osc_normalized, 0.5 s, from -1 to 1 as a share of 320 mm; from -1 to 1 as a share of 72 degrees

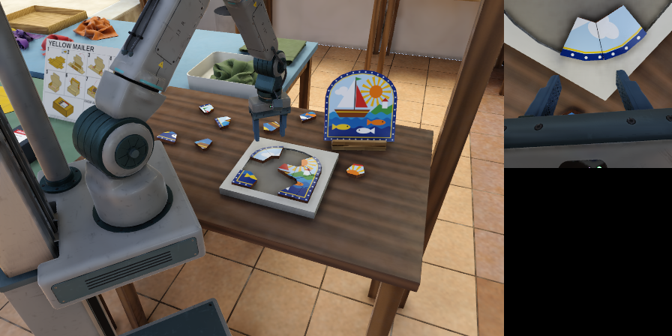R 484 216 60, -1 0 -100, -99 13 1, 69. Base. Camera 65 -648 690, 30 73 -62, 91 -41 -3

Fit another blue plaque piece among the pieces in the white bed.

[0.335, 0.249, -0.003, -0.005, 0.001, -0.085, -0.25, 0.000, 0.000, 0.000]
